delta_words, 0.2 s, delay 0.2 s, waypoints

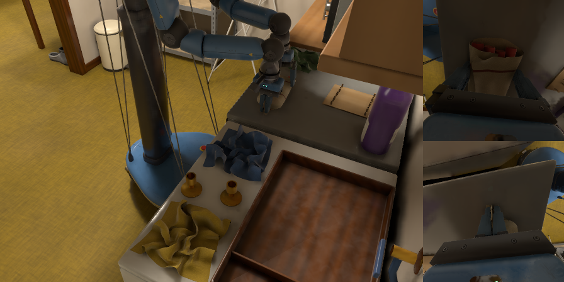R 191 746 1001, 1 100 0, -89 1 46, 7. L 262 736 1163, 11 99 -5, 90 -12 -41, 94. Base. Camera 1610, 0 67 74, 100 0 0

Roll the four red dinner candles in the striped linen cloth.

R down 2 tipaway 0 close 3 L right 2 down 8 tipaway 3 tipleft 6 close 1 B500500500
